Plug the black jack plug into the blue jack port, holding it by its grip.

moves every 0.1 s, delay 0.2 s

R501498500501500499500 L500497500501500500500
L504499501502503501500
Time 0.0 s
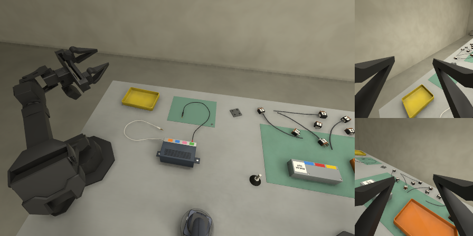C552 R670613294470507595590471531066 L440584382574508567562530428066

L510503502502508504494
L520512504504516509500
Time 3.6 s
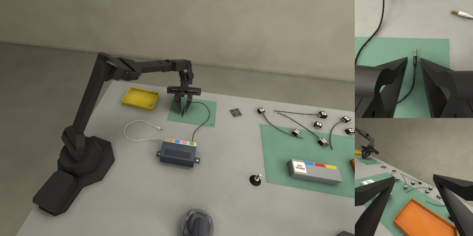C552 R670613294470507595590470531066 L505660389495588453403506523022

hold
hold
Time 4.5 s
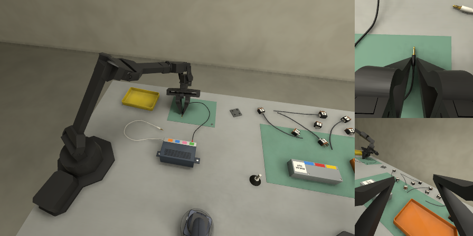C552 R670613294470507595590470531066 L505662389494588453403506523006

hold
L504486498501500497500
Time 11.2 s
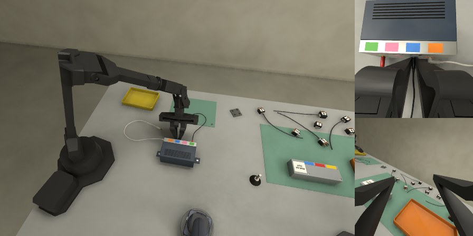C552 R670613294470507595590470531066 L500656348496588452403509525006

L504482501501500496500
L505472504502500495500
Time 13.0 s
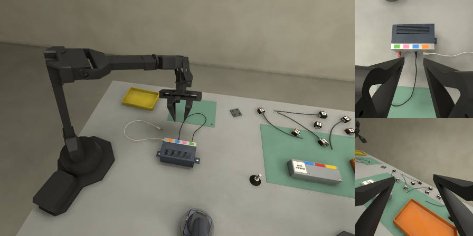C552 R670613294470507595590470531066 L501633356495588452404509525033

hold
hold
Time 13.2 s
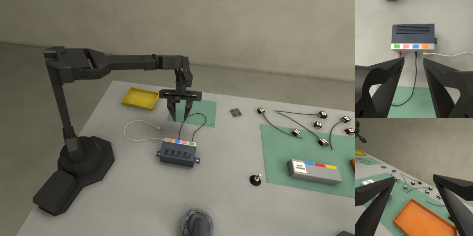C552 R670613294470507595590470531066 L501633356496588452404509525033

hold
hold
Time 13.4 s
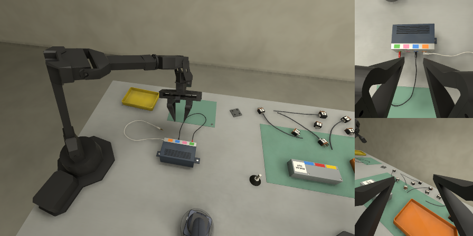C552 R670613294470507595590470531066 L501633356496588452404509525033

done
